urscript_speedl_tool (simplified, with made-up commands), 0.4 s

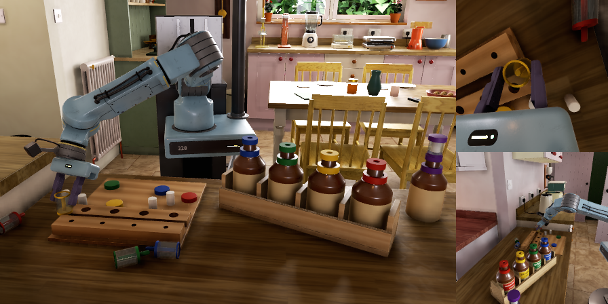R -385 398 784, -21 83 -52, -93 -1 36, 39. Base. Camera 464, 0 35 94, 100 -1 0

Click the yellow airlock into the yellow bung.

speedl(in_tool([-0.002, -0.005, 0.004, 0.00, 0.00, 0.00]), a=5)
rq_move(162)
set_base([0.000, 0.000, 0.000])
